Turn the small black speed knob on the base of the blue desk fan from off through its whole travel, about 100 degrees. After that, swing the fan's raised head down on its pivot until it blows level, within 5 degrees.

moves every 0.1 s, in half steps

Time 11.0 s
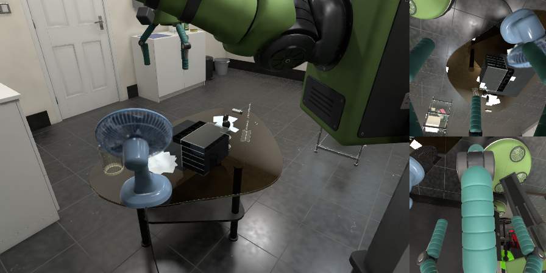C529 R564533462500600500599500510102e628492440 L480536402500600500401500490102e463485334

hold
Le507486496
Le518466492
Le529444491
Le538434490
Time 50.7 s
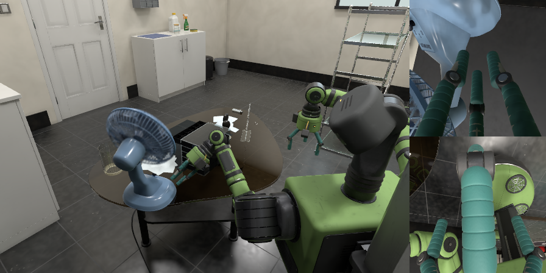C529 R596633465500600500599500510102e658591436 L472657449427560467568556453026e538661414

L565346419501500497500
L545330436505504493500
L526320451515516485500e518392565
L507314464526530477500e517354575
L492314473537542468500e508318576
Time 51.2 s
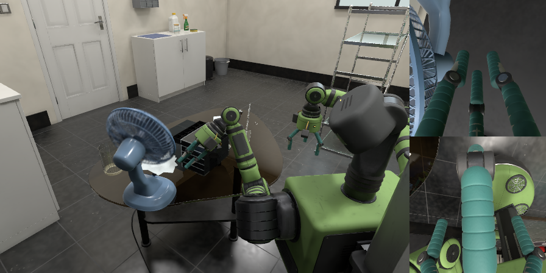C529 R596633465500600500599500510102e658592436 L481626437430567476569555452026e544647422

L476316481546552463500e499280564
Re502500499 L458320487550558463500e485254543
L441324492551560465500e468240513
L418336497549556468500e446244482
L394354502545550473500e432256451
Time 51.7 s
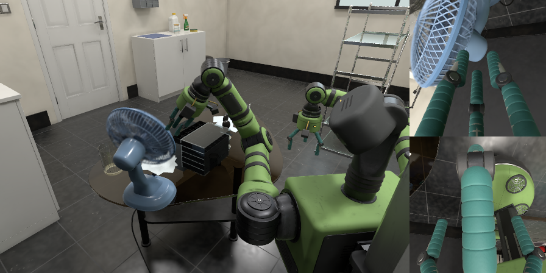C529 R596633465500600500599500510102e658592436 L473591434449583522564554445026e540601430

L389402511535538481500e439310443
L400458521e456380453
L428494524
hold
L481506511
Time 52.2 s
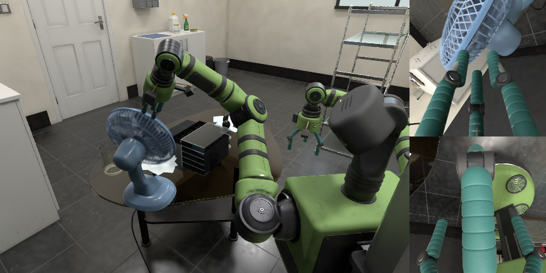C529 R596633465500600500599500510102e658592436 L456581437463583542559556443026e531577423

hold
hold
hold
hold
hold
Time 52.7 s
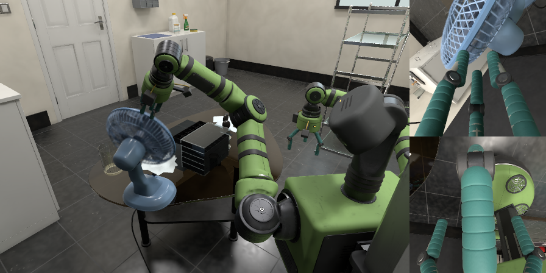C529 R596633465500600500599500510102e658592436 L455581438462582542559557443026e531577423

hold
hold
hold
hold
hold
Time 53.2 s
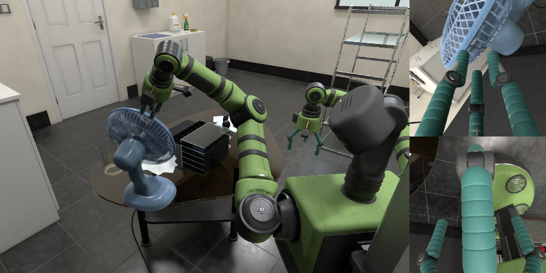C529 R596633465500600500599500510102e658592436 L455581438462582542559557443026e531577423

hold
hold
hold
hold
hold
